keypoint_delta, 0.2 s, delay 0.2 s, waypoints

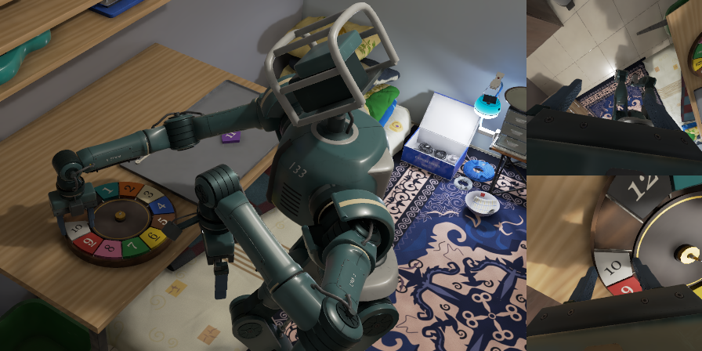R -407 1369 1345, 0 100 0, 90 0 43, 64. L -28 1025 910, 0 100 0, -21 0 98, 110. Base. Camera 1412, 4 65 76, 100 -6 0

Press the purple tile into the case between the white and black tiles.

R525458529499500501500500500 L499501501 B500500500
